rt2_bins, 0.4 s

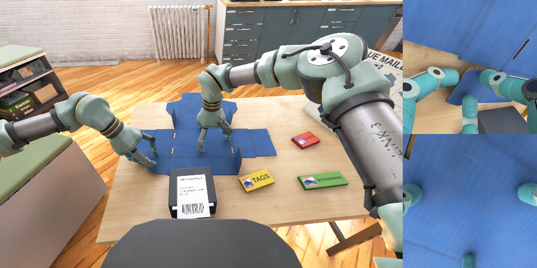R 574 -30 797, 0 0 -100, 0 100 0, 111, tips 0 -63 147, 55 31 146, -56 32 146. L 473 168 804, 1 -50 -87, 87 -43 25, 26, tips 0 21 147, 19 -11 146, -18 -10 147. Base. Head 0 44. Camera 105 2 1283, 71 0 -70, 0 -100 0

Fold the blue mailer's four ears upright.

0 128 128 128 128 128 128 55 128 128 128 128 128 128 128 128 128 128 120 150 128 128 128 208 128 128 128 127 129 127 128 128 128 128 128 128 128 128
